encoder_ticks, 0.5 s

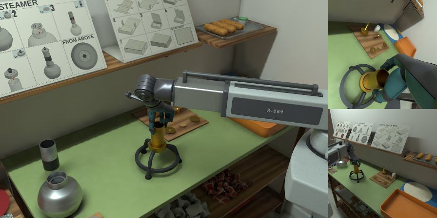R joints -21 89 135 -28 -101 105, 631 136 980, -6 12 -99, 4 -99 -12, 60, tips 14 10 122, 24 85 123, 6 85 123, -8 31 76, -18 31 68. Torso joints 706. Base. Camera 21 998 1709, 48 -71 -52, -82 -58 3
1808,3058,135,1729,904,3246,60,14,10,122,24,85,123,6,85,123,-8,31,76,-18,31,68,706,0,0,2048

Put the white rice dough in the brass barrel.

1824,3097,134,1708,898,3132,60,14,9,122,24,85,123,7,86,123,-9,31,78,-18,33,70,706,0,0,2048
